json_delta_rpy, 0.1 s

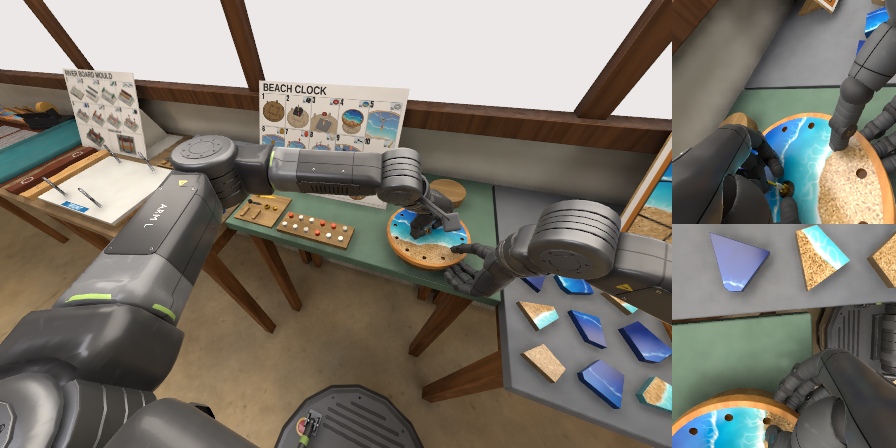R 486 -88 826, 56 61 -56, -38 -41 -83, 20, tips 15 29 124, 22 64 125, 5 65 125, -12 67 122, -27 63 109. L 538 -18 825, 0 0 -100, -77 63 0, 11, tips 18 -29 107, 18 -66 108, 6 -44 70, -10 -41 61, -22 -40 56. Base. Camera 160 31 1252, 59 29 -75, 37 -93 -7

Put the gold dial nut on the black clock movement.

{"right": {"grip": 0.23, "ring": {"ring_x": 0.0, "ring_y": -1.5, "ring_z": 0.0}}, "left": {"middle": {"middle_x": 0.0, "middle_y": 0.0, "middle_z": 1.4}, "ring": {"ring_x": 0.1, "ring_y": 0.2, "ring_z": 1.9}}}
